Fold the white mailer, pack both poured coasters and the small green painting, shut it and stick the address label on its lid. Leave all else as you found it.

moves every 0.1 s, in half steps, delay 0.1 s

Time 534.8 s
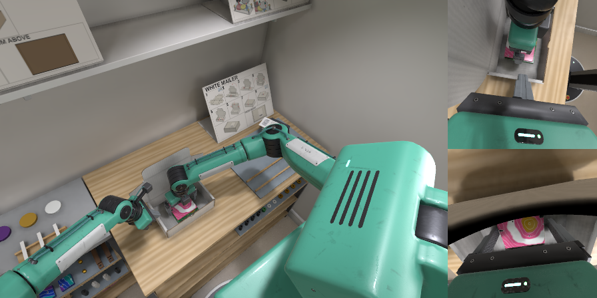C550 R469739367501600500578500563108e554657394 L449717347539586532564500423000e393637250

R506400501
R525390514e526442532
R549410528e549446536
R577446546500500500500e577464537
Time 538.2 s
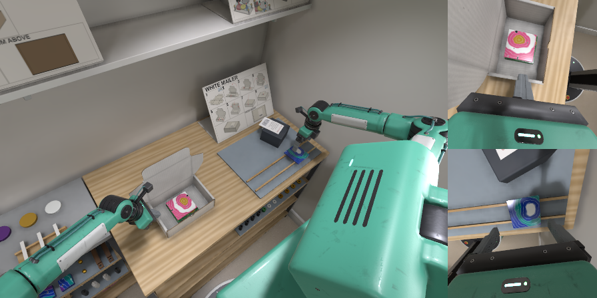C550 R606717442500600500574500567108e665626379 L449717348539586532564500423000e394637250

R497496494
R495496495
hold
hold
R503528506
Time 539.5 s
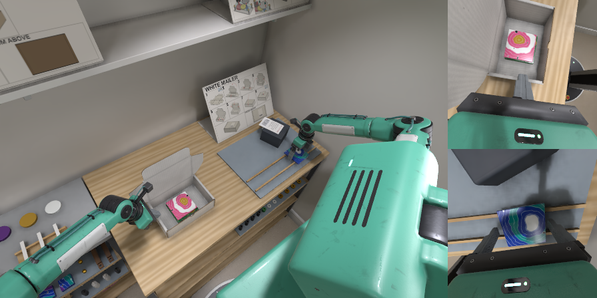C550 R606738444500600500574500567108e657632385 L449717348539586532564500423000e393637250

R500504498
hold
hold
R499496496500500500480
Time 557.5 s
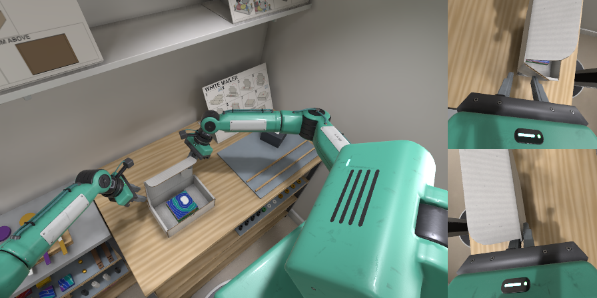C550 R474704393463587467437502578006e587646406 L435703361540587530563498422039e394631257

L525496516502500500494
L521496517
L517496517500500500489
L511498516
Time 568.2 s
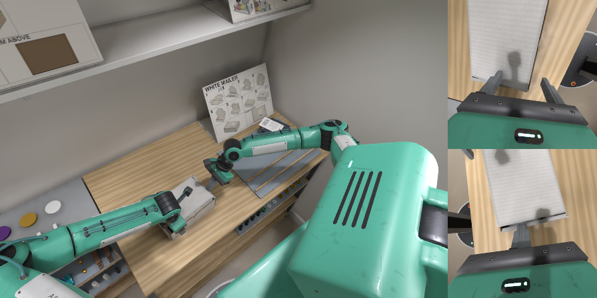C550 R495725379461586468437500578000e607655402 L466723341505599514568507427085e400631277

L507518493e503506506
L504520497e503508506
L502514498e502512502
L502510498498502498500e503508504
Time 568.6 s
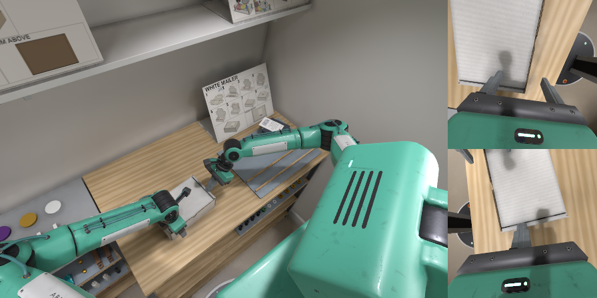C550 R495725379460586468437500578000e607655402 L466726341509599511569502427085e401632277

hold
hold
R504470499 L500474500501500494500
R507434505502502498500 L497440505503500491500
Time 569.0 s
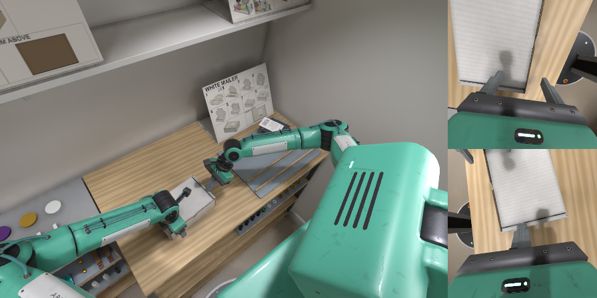C550 R496724379461587468437500578000e607654402 L466724341510599511568501427085e400631276

R518426531507518493500e518450513 L480432524505500493500
R534446557512534486500 L465448543505500493460
R541470576515546481500 L455466556505500493460
R547488587517552479539 L448478562505500493460e500494502
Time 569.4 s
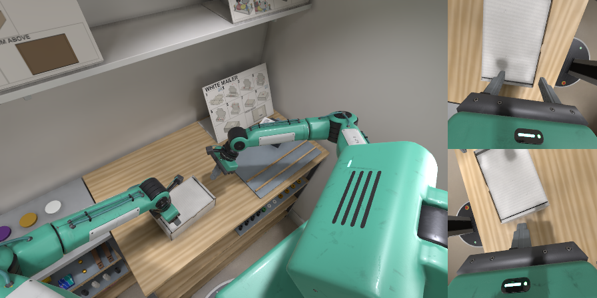C550 R500712388463591481452499588000e611646404 L461713348515598514568500427064e398626273

R550496591518552477500 L446484564505500495460e504498510
R550496589518552477500 L451486559505500495466e504502510
R549494587519552479500 L469490534e504500510
R553494584519552479500 L491494510502500500500e500500502
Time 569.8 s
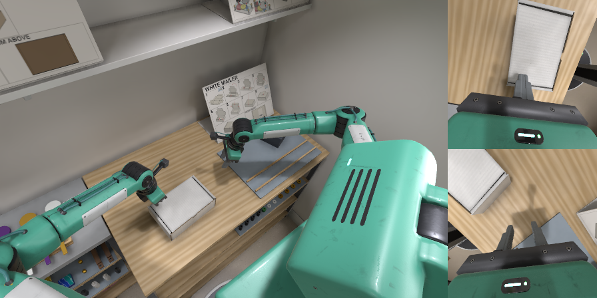C550 R513711411479597508494490599039e616640405 L450710362519597517568499427000e399625274

R555492584518554477500
R555494586518554477500
R553492584518552477500 L500500498
R553492584518552477500
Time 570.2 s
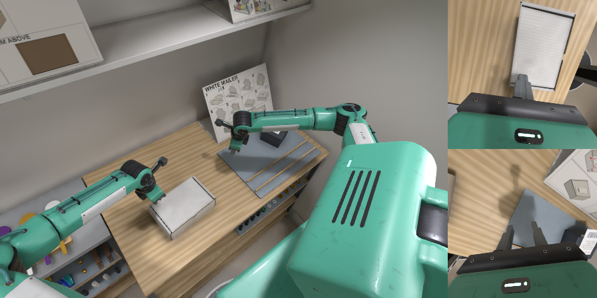C550 R525710430503597525530475592039e614638405 L450710362519597517568500427000e399625275

R552492580518552477500e465488508
R554492580518554477500
R554490580518552477500
R554490578518552477500
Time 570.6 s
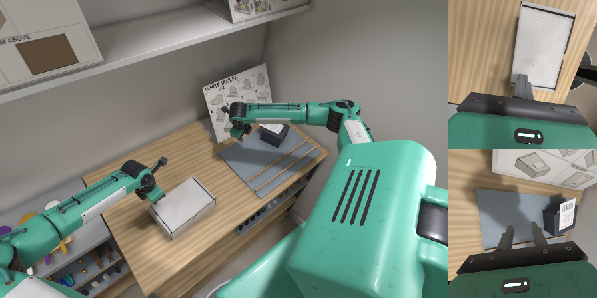C550 R537709448531590531557457570039e607636407 L450710362519597517568500427000e399625275

R554488578518552477500
R554490576519552479500
R553490574519552479500
R553492572518550477500e418510498
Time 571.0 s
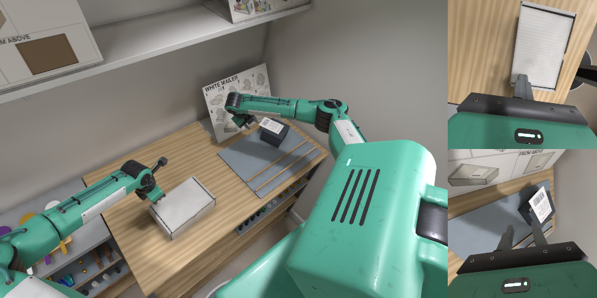C550 R549707466557579524570438536039e596638408 L450710362519597517568500427000e399625275

R548504569513538482500e414512496
R539516562510524488500
R525522536505512495500
R508524511
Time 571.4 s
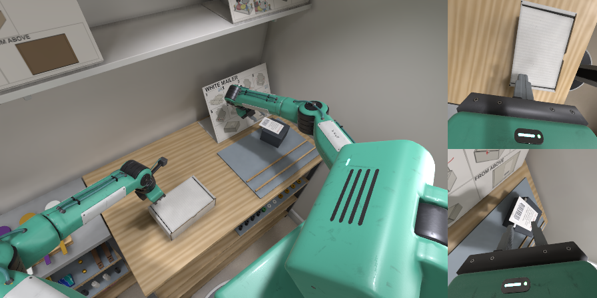C550 R558710479569571515569429516039e582641407 L449710362519597517568500427000e399625275

R500518500
R499510496
hold
hold
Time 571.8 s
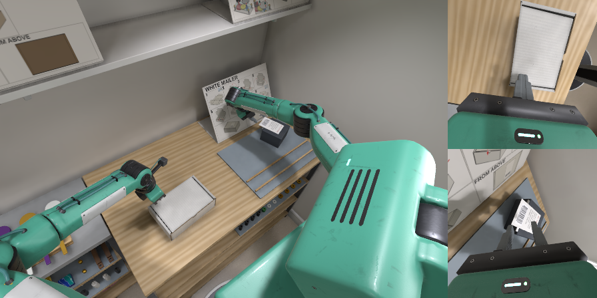C550 R557713479569571516569429516039e581642406 L450710362519597517568500427000e399625274

R502498498
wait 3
R499498494
hold
R499498494
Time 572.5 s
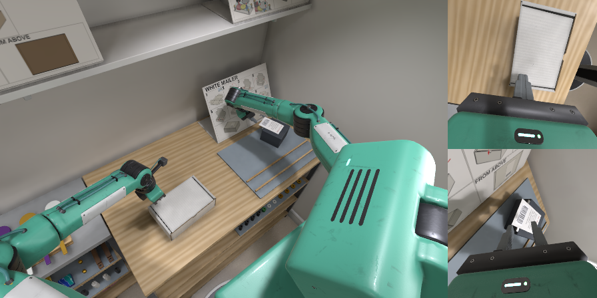C550 R557713479569571516569429516039e581642406 L450710362519597517568500427000e399625274

hold
hold
hold
R501514496
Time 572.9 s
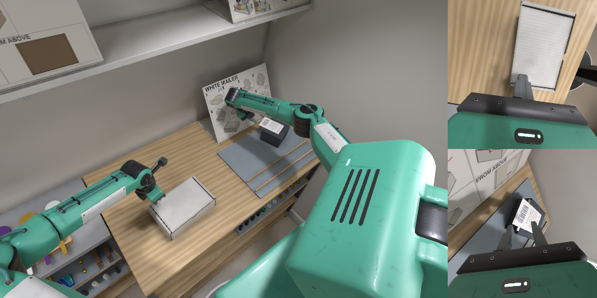C550 R557713478569571516569429516039e581642406 L450710362519597517568500427000e399625275

R501532496
R503540495
R506536499502498500500
R516528501
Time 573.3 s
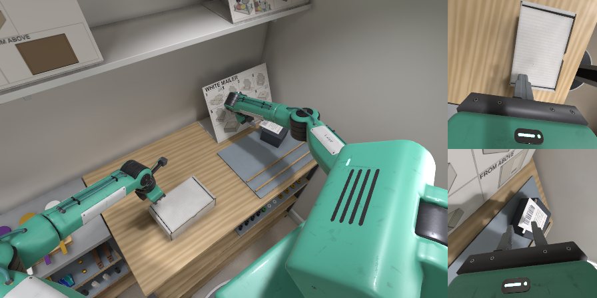C550 R558722478569571516569429517039e578647404 L450710362519597517568500427000e399625275

R523518502
R523508502
R518500501500500500478
R510490498
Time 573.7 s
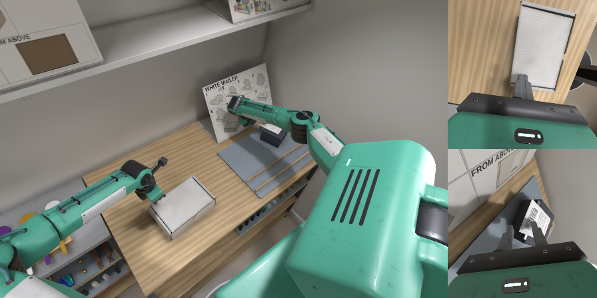C550 R562724479569570517568429517036e580649404 L450710362519597517568500427000e399625275

R506484497500500500464
R510472498
R514470502
R511484504
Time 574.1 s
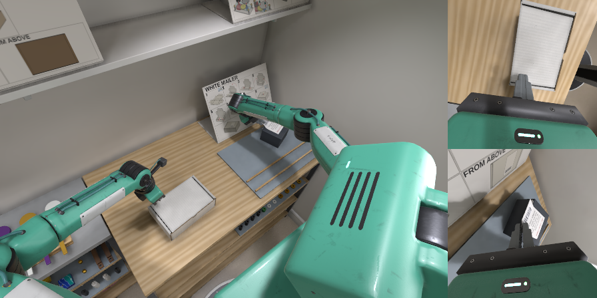C550 R563718479570570517568428517001e584646405 L449710361519597518568500427000e399625274

R503496504
hold
hold
R504476497
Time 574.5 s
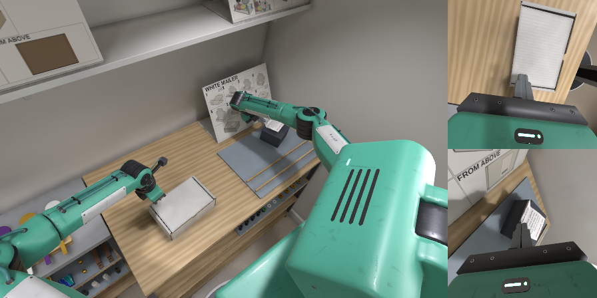C550 R564718480569570516568429517000e585645406 L450710362519597517568500427000e399625275

R506452497e512472508
R508442499
R506442497
R499434494
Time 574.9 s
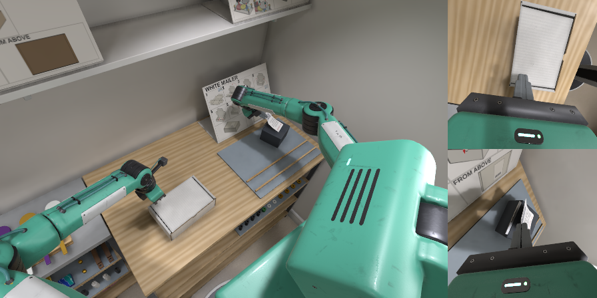C550 R565707480569570517568429517000e590639407 L450710362519597517568500427000e399625275

R488430490
R477440472
R466456453500498500500
R460474446502482500500e516484501
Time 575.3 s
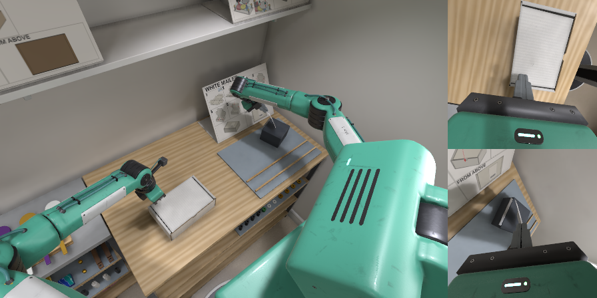C550 R560695475568571518569429517000e594633408 L450710362519597517568500427000e399625275

R458490442502466500500e525486502
R455496441502456500500e525488502
R454498443502452500500
R453498441502450500500
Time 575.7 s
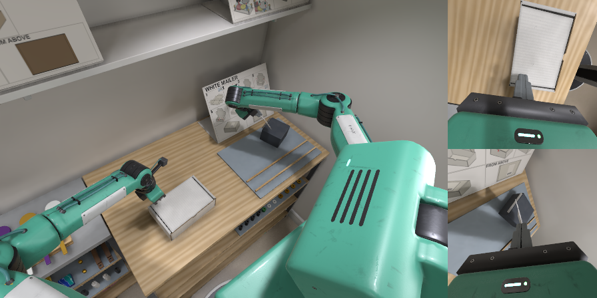C550 R551694464561570536562429533000e600630408 L450710362519597517568500427000e399625275

R453500441502450500500
R451498441502452500500
R449498442504452501500
R451498439504450499500
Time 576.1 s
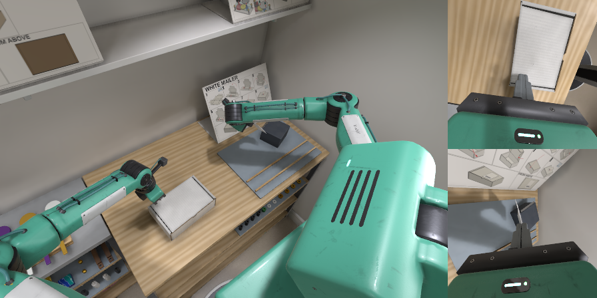C550 R538693450540569560543428554000e606629408 L450710362519597517568500427000e399625275

R451498439502450500500e504492499
R449496440502450500500e500490500
R449498438502450500500e500496500
R448500436502450502500e500498500
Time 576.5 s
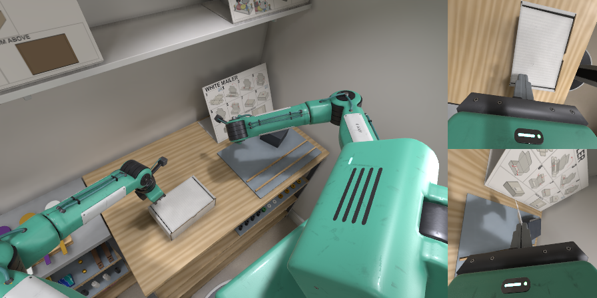C550 R527693437515568572519426565000e607628408 L450710362519597517568500427000e399625275

R448498436504450501500e498496500
R450496435504450499500e496494501
R450496434502450500500
R448498432502450500500
